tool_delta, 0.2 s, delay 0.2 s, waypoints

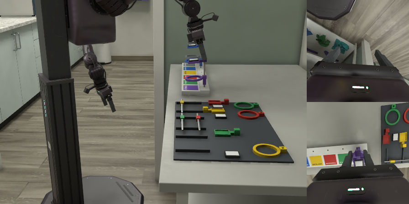R 213 318 1503, 29 96 -2, -8 0 -100, 34. L -251 667 1846, 26 96 14, -48 0 88, 110. Base. Camera 1305, 0 33 94, 100 1 0

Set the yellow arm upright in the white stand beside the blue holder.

R502501494501500500502 L500499499500500500500 B500500500
